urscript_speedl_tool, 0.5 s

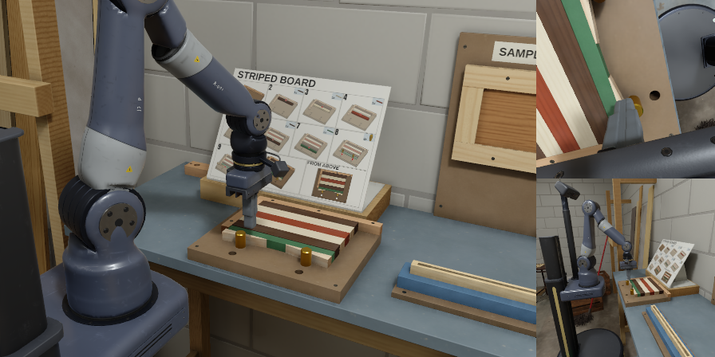R -27 513 1029, 2 100 -2, -45 -1 -89, 0. Base. Camera 601, 1 38 93, 100 -2 0

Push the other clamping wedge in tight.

speedl(in_tool([-0.164, 0.001, 0.021, 0.00, 0.23, 0.00]), a=5)
rq_move(255)
set_base([0.000, 0.000, 0.000])
